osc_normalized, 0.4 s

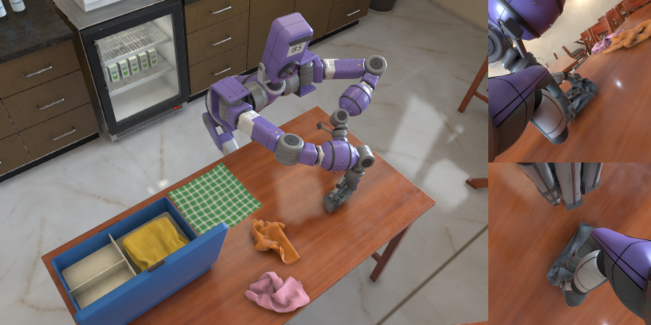R 561 -19 37, -2 -80 -60, 2 60 -80, 5, tips 15 32 125, 22 52 126, 4 52 126, -13 47 121. L 478 70 59, 34 -26 -90, -72 54 -43, 0, tips 21 -44 80, 17 -48 125, 6 -43 74, -10 -40 66. Base. Camera 1142 -976 1486, -50 41 -77, 61 80 3

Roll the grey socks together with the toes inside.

[0.001, 0.036, 0.006, 0.270, 0.000, 0.014, 1.00, 0.000, 0.000, 0.000, 0.000, 0.000, 0.000, 0.000, 0.000, 0.000, 0.000, 0.000, 0.000, -0.001, 0.003, -0.001, 0.000, 0.000, 0.000, 1.00, 0.000, 0.000, 0.000, 0.000, 0.000, 0.000, 0.000, 0.000, 0.000, 0.000, 0.000, 0.000, 0.000, 0.000, 0.000]
